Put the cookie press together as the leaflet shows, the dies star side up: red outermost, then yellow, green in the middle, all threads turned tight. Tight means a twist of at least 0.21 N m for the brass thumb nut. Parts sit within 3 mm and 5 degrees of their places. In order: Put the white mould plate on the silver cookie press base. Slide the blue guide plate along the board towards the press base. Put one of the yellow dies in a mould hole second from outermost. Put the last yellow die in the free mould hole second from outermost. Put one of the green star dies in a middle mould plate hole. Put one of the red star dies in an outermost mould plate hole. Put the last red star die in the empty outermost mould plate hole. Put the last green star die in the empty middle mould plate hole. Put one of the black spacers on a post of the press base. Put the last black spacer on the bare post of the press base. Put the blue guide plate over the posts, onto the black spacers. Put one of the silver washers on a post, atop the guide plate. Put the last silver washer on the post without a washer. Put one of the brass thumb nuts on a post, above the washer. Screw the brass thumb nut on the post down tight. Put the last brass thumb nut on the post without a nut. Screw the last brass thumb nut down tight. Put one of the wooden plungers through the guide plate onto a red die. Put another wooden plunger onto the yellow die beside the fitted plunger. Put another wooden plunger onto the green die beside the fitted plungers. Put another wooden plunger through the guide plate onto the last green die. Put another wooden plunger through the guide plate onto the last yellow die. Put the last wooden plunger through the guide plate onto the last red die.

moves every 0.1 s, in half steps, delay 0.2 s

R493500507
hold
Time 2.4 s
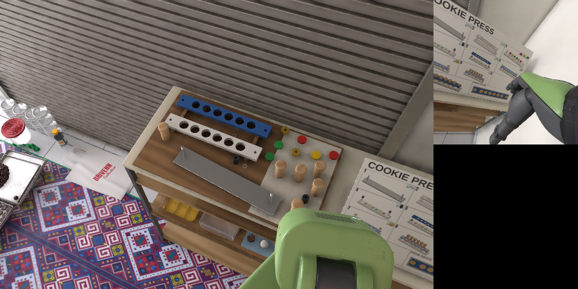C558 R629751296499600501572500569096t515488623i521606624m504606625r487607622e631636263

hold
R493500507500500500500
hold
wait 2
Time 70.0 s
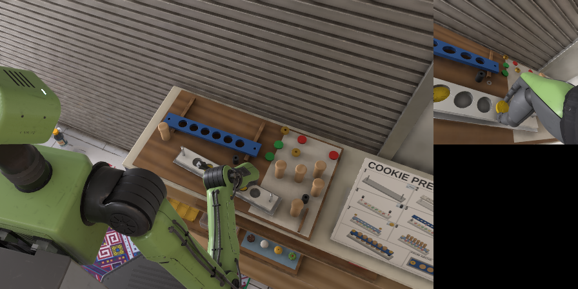C558 R509786390500600499576501566016t517525624i515568626m507544567r490542559e492745300

hold
R500504500
hold
hold
hold
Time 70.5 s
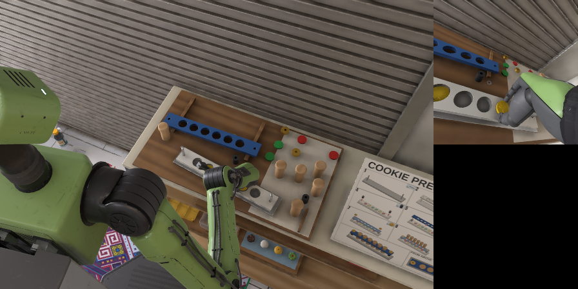C558 R509786390500600499575500566016t515525624i515568626m507544567r490542559e492745300

hold
Rt500503499i500497499
Rt500501500i500499500
Rt500499500i500502500
R500502503t500497500i500503500
R511490514501506499500t500496500i500504500
R524480530500512497500t500495500i500506500m500500502r500499502
R538490550499514499500t500497500i500504500m500500505r500499504
R551504565501514499500t500499500m500500506r500499505
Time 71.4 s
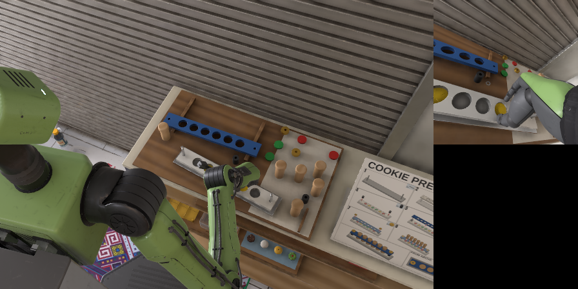C558 R511785391500600500577500564021t515522624i515571626m507544567r490542559e493745301

R558508572501512499500r500499504
R558506572501510499500m499500503
R552504572500508500500i500499500
R548504568501506501500r500500501
R535508552
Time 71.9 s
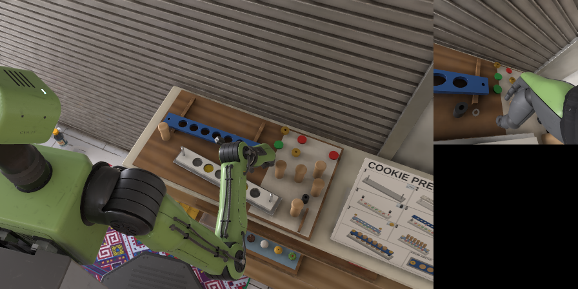C558 R524784408501600500584499555025t515519624i515575626m506543573r490540565e495748321

R521512533
R508510514500500500500
hold
hold
hold
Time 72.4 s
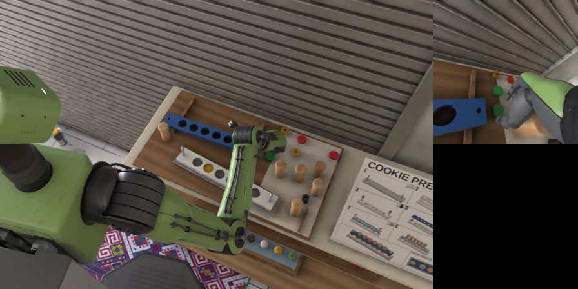C558 R533786421500600500585501552025t515519624i515574626m506543574r490540566e495747335

hold
R500518503500496500500
R501532501501494499500
R500538500500494500500
R499532501500494500500
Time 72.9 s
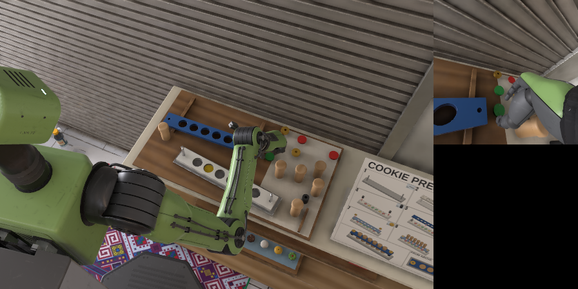C558 R533788421500600500584500554025t515519624i515574626m506543574r490540566e495748335

R499520501
hold
hold
Rt500505500i500494500
hold
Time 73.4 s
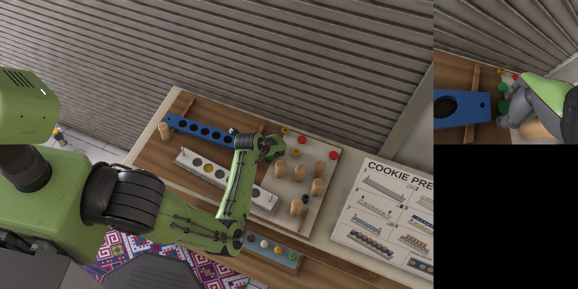C558 R533793421500600500582500557025t515519624i515575626m506543574r490540566e494748334

Rt500505500i500493500
Rt499504500i500492499
Rt499504500i500492499
Rt500501500i500495499
Rt501504499i501494499r500500499
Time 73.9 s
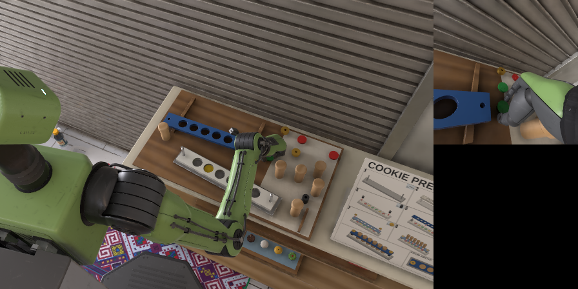C558 R533793421500600500582500557016t515525624i515570626m506543574r490540566e494748334

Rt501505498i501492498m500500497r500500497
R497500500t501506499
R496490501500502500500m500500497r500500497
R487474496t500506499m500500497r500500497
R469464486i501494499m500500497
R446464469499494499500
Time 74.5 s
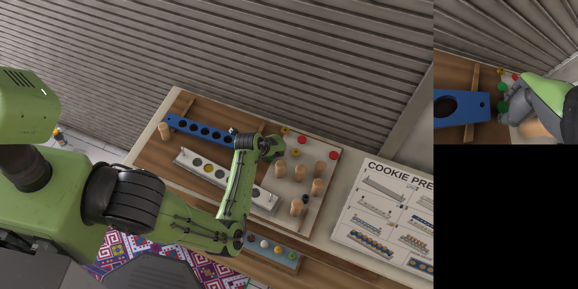C558 R533792420500600500583500556016t515525624i515568625m506543571r490540563e494748334

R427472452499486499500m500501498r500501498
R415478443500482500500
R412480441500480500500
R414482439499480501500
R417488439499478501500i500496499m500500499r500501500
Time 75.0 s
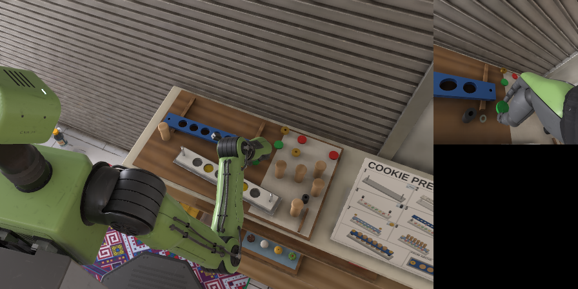C558 R518783410501600500578499563016t515525624i515568625m506544567r490541559e492750321

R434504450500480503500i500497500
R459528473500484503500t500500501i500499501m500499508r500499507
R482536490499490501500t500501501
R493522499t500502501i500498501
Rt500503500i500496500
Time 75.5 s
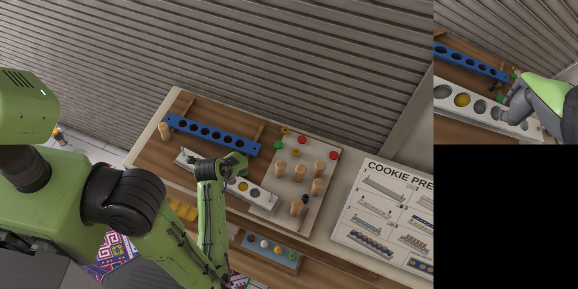C558 R500781396500600501565499576006t515531623i516561625m506543568r490541561e485750305

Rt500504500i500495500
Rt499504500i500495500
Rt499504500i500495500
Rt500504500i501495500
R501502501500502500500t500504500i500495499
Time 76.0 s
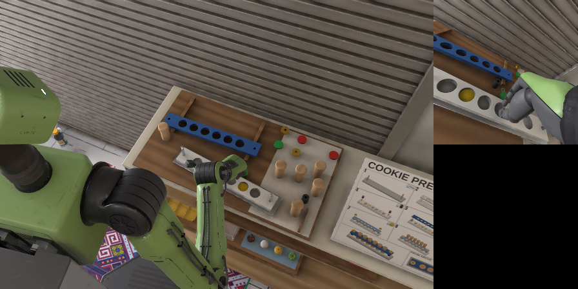C558 R500784396500600500564500577000t515535624i516556626m506543574r490541566e484750304

R507502507497514506500t500504500i500497499
R514500514494526508500t500504500
R517504520493530510500t500502499i500498499
R521508521492532511500t501504498i501494498m500500498r500500498
R521510521492532511500m500500497r500500497
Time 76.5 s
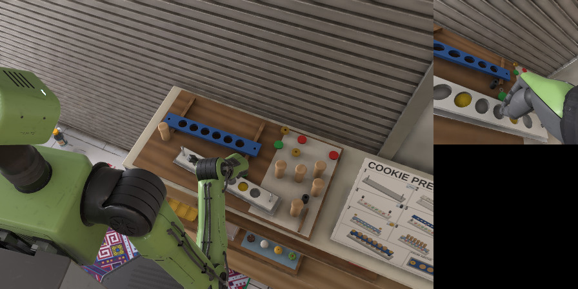C558 R501784397496600498571504570000t515540625i516552626m506543574r490541566e484751308

R520508520493532510500i501495499m500500497r500500497
R520508520493534510500t500504499m500500497r500500497
R517508520493532510500m500500497r500501498
R514516520493528510500
R511524517494522508500
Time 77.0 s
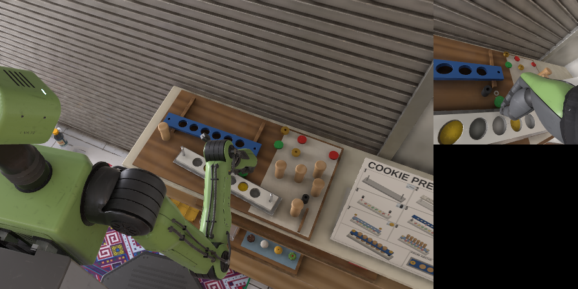C558 R507785403484599494588517544000t515540624i517551626m506543571r490541562e485753322

R506526511496508504500i500496499r500500499
R501524504499498501500
R500516500500496500500
Ri501496499
R508504497500508500500
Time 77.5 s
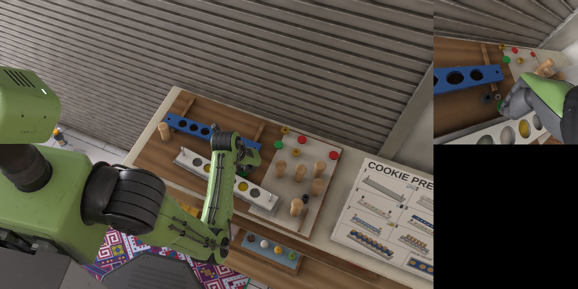C558 R509791407477597493592524530000t515539624i517551625m506543569r490541560e485753330

R520504497500520500500t501504499
R524504499500524500500
R524504501500524500500
R524504504500522500500t500505498i500498499
R523504506500518500500
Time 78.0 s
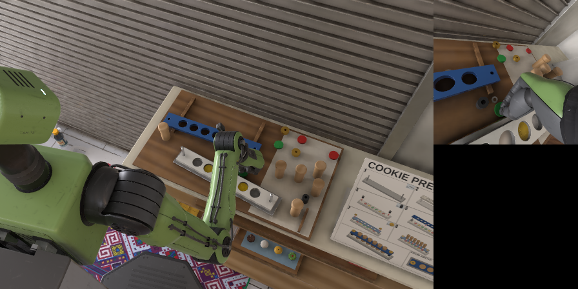C558 R512791406476597495595524520000t515538625i517549625m506543569r490541560e487752331

R521502507500516500500t500506498
R523500509500516500500r500500501
R523502509500516500500t501508498i501498499
R520502509500514500500
R511502506500508500500i500498499
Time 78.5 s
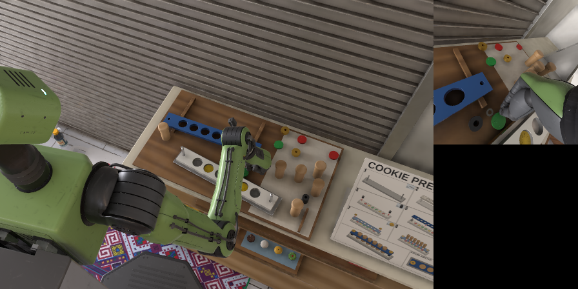C558 R518791408476597499597524503000t515538624i517548625m506543569r490541560e490750335

Rt501507499
Rt501505499i499500500m500500501r500500501
Rt500505499i500501500m500500502
Rt500504499i500502501m500500503r500499502
Ri500501500m500500503r500499503
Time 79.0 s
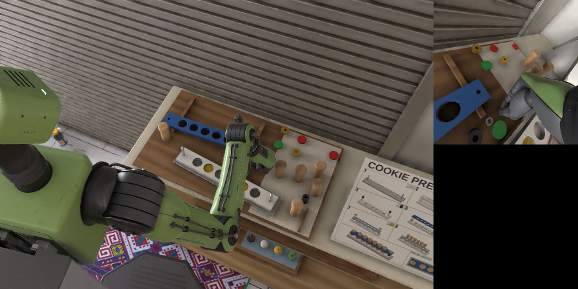C558 R521791409476597501597524496000t515538625i517549625m506543569r490541561e491750337

hold
Rt501506498i501498499r500500501
Rt500503499i500501500
R500502503
Rm500500501r500500501
hold
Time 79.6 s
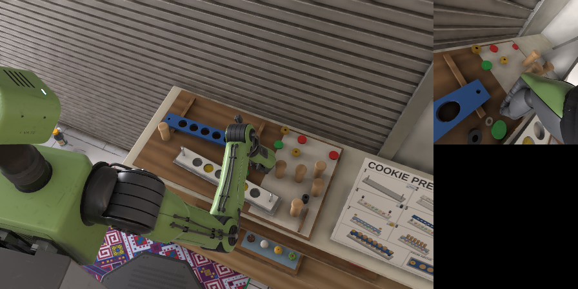C558 R521791409476597501597524496000t514539625i518550625m506543573r490540565e491750337

hold
hold
hold
hold
hold
hold
hold
hold
hold
hold
hold
Ri500502500
Rt500503499
hold
hold
hold
hold
hold
hold
hold
Rr500500499
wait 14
R487496496500492500500
R476490493500484500500
R473494493501476499500
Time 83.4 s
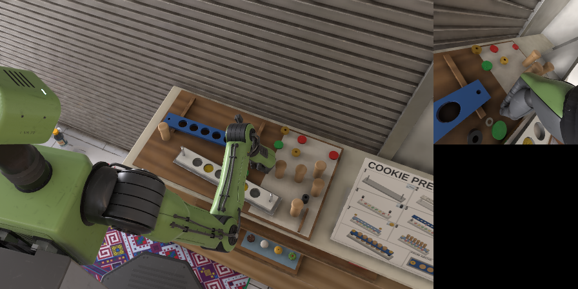C558 R521791409476597501597524497000t514538625i517550625m506543573r490540565e491749338

R475500494500470497500
R476502496500468497500
R476504496500470497500
R475506497500470497500
R475508497500470497500
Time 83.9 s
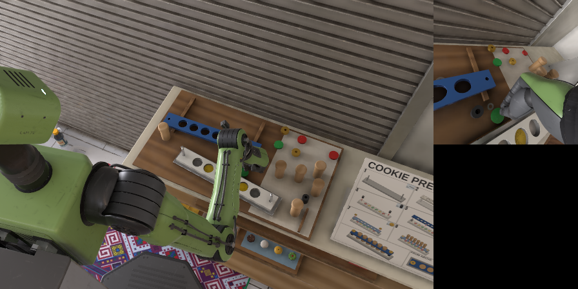C558 R515789407479598495595522522000t514538625i517550625m506543573r490540565e489751332

R482512499501480499500
R492516500501490499500
hold
hold
R497508500500500500500
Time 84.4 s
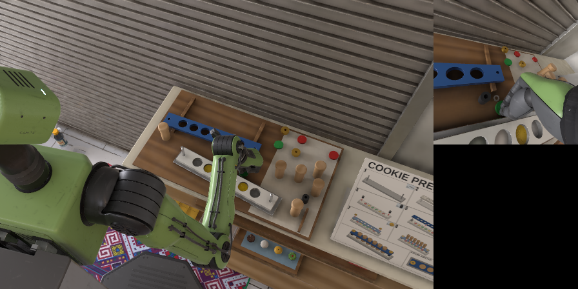C558 R511791406482598492590520540000t514538625i517549625m506543573r490540565e486752327

hold
Rm500500499
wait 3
R500506500
R508506497499508501500
R518508496499516501500
R523506497500520500500
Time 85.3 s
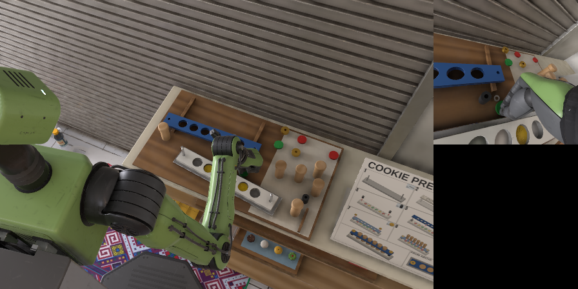C558 R511791406482598492590519540000t514538625i517549625m506543573r490540565e486752327

R524506499500520500500i500504501
R527506501499520501500t500503499
R527506504497518500500t500503498
R525506506499514499500
R523502509500514500500t501506498i500501500
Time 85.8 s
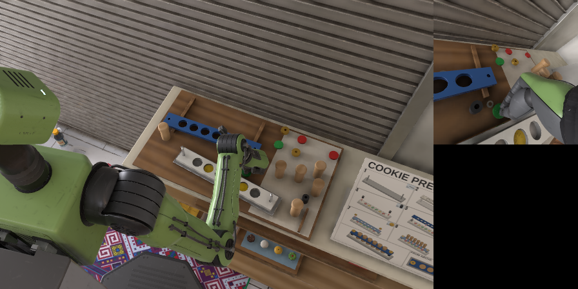C558 R516791406481598495595520525000t514537625i518548625m506543573r490540565e489751329

R521502510500512500500t501509498i500498499m500500497r500500498
R520502509500510500500r500500497
R511502506i500498499m500500497r500500497
R504502501500502500500t502507499m500501498r500501498
Ri500499500
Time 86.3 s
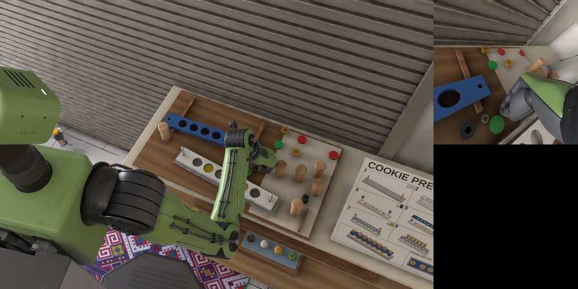C558 R522792408480598497597520513000t514539624i518549625m506543570r490540563e491750334

Rt502506499m500500501r500500501
Rt501503499i499502500m500499503r500499502
Rt501505498i500498499
Rm500500501r500500501
Rt501503499i500501500
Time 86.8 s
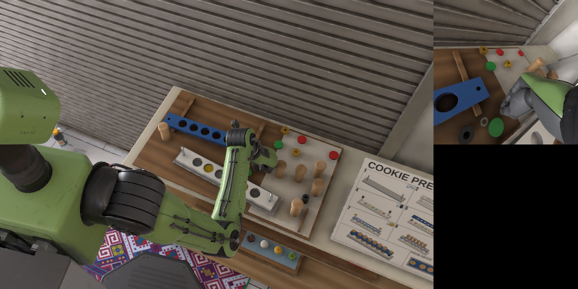C558 R523792408480598497597520512000t514540625i517551625m506543570r490541562e492749334

Ri500501500m500500501r500500501
Rt501504499r500500501
Rr500500501
Rt501504499r500500501
Rm500500501
hold
hold
hold
Rt501503499i500502500
hold
hold
Rt501504499i500501500
Rm500500499
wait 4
Ri500502500
hold
hold
Rt501503499
hold
hold
Rt501504499r500500499
R500496506501502499500t501503499i500502500
R507474516t500495500i499510502m500500501r500500501
R520460531504496496500t500484500i498521502m500500502
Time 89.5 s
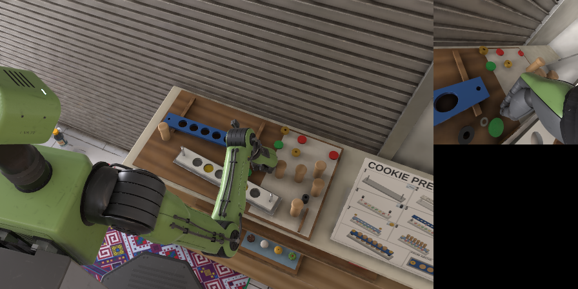C558 R523792408480598497597520512000t514538624i518549625m506543572r490540564e492749334

R537472557507476490500t501479500i498525502r500500502
R552490575507458484500i499518499
R558498581507450479500t501492499i499510498
R554502574507452479500t500498500
R540508554506462480500t500501500
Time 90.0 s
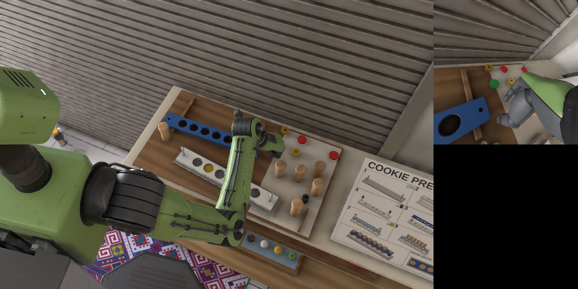C558 R531785420488599499595512529024t514519624i516572627m506543574r490540566e495747342

R524512533506474486500
R511510514i500499500
R501506504501496499500
R499504501
R499504501500500500500
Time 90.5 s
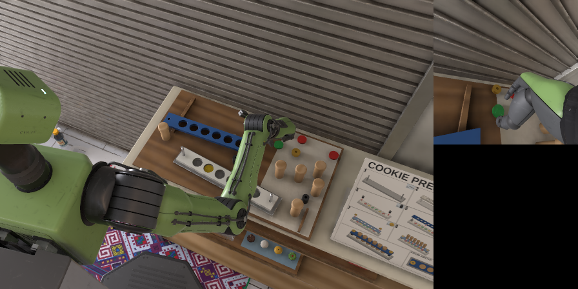C558 R541786433502600501583498556026t515518624i515576625m506543574r490540566e497744347

hold
Rt500501500i499499500
hold
Ri500499500
R499506501
R500520500500498500500
R500534500500496500500
R500538500500494500500
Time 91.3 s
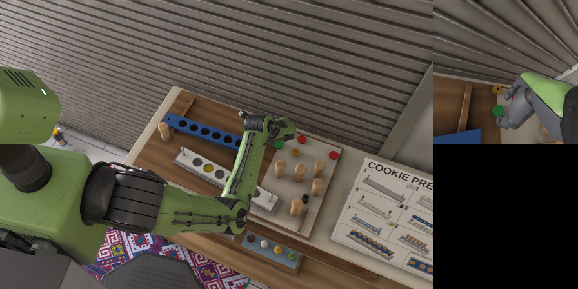C558 R541787433502600502583498556025t515519624i515575626m506543574r490540566e497744347

R500530500
R500516500
hold
hold
R501506501499504501500
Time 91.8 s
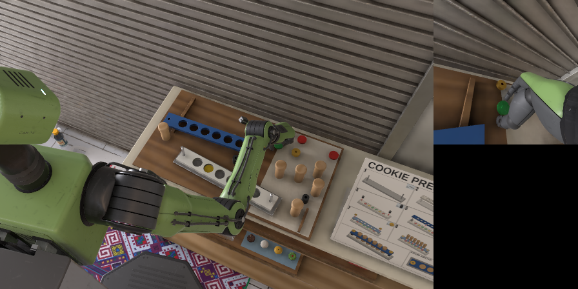C558 R541793433502600502581498559024t515520624i515575626m506543574r490540566e496745347

R503506500496506504500
R503506500497506503500t501500501
hold
hold
hold
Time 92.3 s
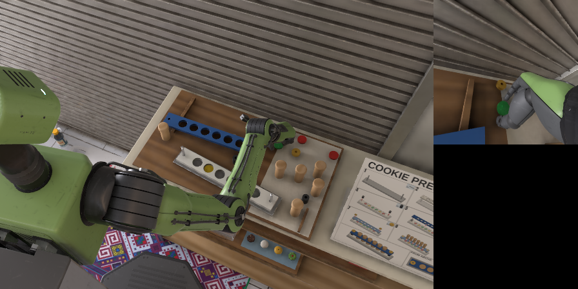C558 R542793433500600500583500556024t515519625i515574625m506543574r490540566e496744349

Rt500505500i499496500
Rt500506500i500495500
Rt500507499i500495500
Rt500508499i500494500
Ri500494500
Rt500499500i500498500
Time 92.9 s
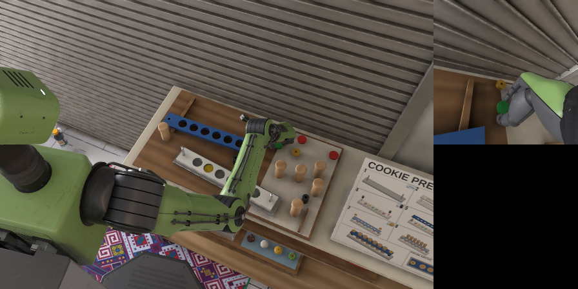C558 R542793433500600500583500556018t515524625i515571626m506543574r490540566e496744349

Rt500503499i500495498m500500499r500500499
Rt501505499i501493498m500500497r500500497
Rt501507499
R499504499t500506499m500500497r500500497
Rm500500497r500500497
